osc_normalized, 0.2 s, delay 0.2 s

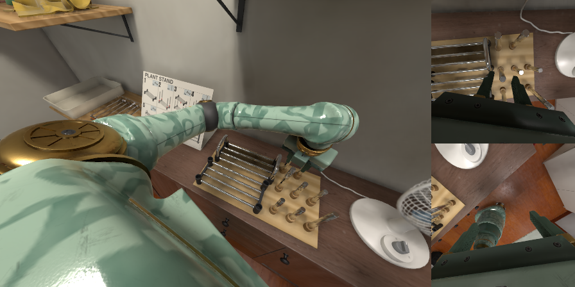R 342 -334 1052, 0 0 -100, -18 -98 0, 110. L 481 57 992, 27 -1 -96, -1 -100 0, 38. Base. Head 46 49. Camera 118 56 1379, 46 47 -75, 72 -70 0

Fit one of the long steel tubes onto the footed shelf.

[0.000, 0.000, 0.000, 0.000, 0.000, 0.000, -1.00, 0.012, -0.002, -0.155, 0.000, 0.000, 0.000, 0.40, 0.000, 0.000, 0.000, 0.000, 0.000]
